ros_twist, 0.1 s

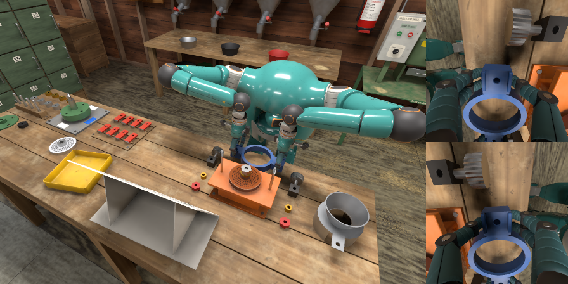R 333 -97 62, -1 -1 -100, -100 0 1, 41, tips 0 -30 145, 12 29 147, -12 29 146. L 332 93 60, 0 0 -100, 100 0 0, 42, tips 0 29 145, 12 -30 146, -12 -30 146. Base. Camera 1025 134 726, -68 -34 -66, -44 90 -1

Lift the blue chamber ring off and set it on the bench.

right_twist: {linear: {x: -0.005, y: -0.001, z: -0.081}, angular: {x: 0.00, y: 0.00, z: 0.00}}
right_gripper: {position: 0.027}
right_thumb: {thumb_x: 0.000, thumb_y: 0.000, thumb_z: 0.000}
right_index: {index_x: 0.000, index_y: 0.000, index_z: 0.000}
right_middle: {middle_x: 0.000, middle_y: 0.000, middle_z: 0.000}
left_twist: {linear: {x: -0.002, y: -0.003, z: -0.079}, angular: {x: 0.00, y: 0.00, z: 0.00}}
left_gripper: {position: 0.027}
left_thumb: {thumb_x: 0.000, thumb_y: 0.000, thumb_z: 0.000}
left_index: {index_x: 0.000, index_y: 0.000, index_z: 0.000}
left_middle: {middle_x: 0.000, middle_y: 0.000, middle_z: 0.000}
cmd_vel: {linear: {x: 0.000, y: 0.000}, angular: {z: 0.00}}
